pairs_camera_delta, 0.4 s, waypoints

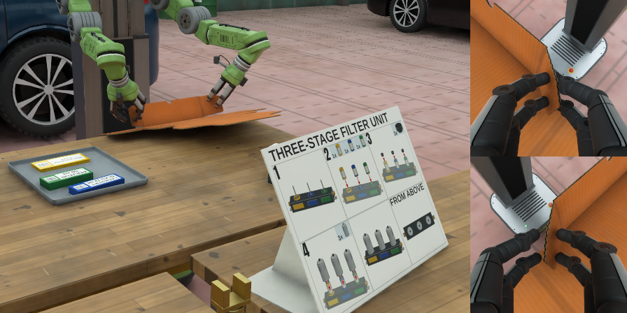R -331 -135 2047, 11 61 78, 99 -2 -12, 20, tips 19 -18 147, 18 18 146, -18 16 146, -18 -18 146. L -72 -191 2227, -58 75 31, 20 -23 95, 0, tips 18 9 147, 18 -5 146, -18 -6 146, -18 8 147. Base. Camera 602, 3 -94 -33

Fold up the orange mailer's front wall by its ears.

R: position x=-1 y=-10 z=-13 grip=+9 thumb thumb_x=+0 thumb_y=-6 thumb_z=+0 index index_x=+0 index_y=+7 index_z=+1 middle middle_x=+0 middle_y=+9 middle_z=+0 ring ring_x=+0 ring_y=-7 ring_z=+0 | L: position x=+0 y=+1 z=+0 rotation rx=+0.2 ry=+0.1 rz=-0.2 thumb thumb_x=+0 thumb_y=-16 thumb_z=-8 index index_x=+0 index_y=+18 index_z=-10 middle middle_x=+0 middle_y=+21 middle_z=-12 ring ring_x=+0 ring_y=-23 ring_z=-13 | base forward=+0 left=+0 turn_left=+0.0
